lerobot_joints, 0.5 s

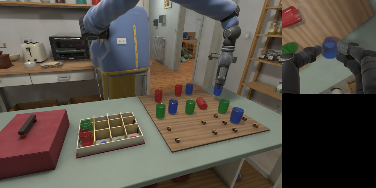R joints 112 -14 -108 80 -71 24 58, 679 346 111, 1 0 -100, -60 80 -1, 33, tips 0 -28 176, 15 29 178, -15 27 178. Torso joints 601. Base. Camera 1199 -387 404, -82 39 -42, 42 91 1
{"j1.pos": 112.2, "j2.pos": -14.0, "j3.pos": -108.1, "j4.pos": 80.2, "j5.pos": -70.5, "j6.pos": 24.3, "j7.pos": 58.2, "grip.pos": 22, "thumb_x.pos": 0.0, "thumb_y.pos": -27.7, "thumb_z.pos": 175.8, "index_x.pos": 15.2, "index_y.pos": 28.7, "index_z.pos": 177.5, "middle_x.pos": -15.2, "middle_y.pos": 27.1, "middle_z.pos": 177.6, "t1.pos": 601.0, "forward.pos": 0.0, "left.pos": 0.0, "turn_left.pos": 0.0}

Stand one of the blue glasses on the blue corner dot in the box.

{"j1.pos": 118.2, "j2.pos": -4.6, "j3.pos": -108.8, "j4.pos": 92.0, "j5.pos": -68.2, "j6.pos": 26.7, "j7.pos": 60.3, "grip.pos": 12, "thumb_x.pos": 0.0, "thumb_y.pos": -19.6, "thumb_z.pos": 173.7, "index_x.pos": 15.2, "index_y.pos": 20.9, "index_z.pos": 175.5, "middle_x.pos": -15.2, "middle_y.pos": 21.7, "middle_z.pos": 176.3, "t1.pos": 601.5, "forward.pos": 0.0, "left.pos": 0.0, "turn_left.pos": 0.0}
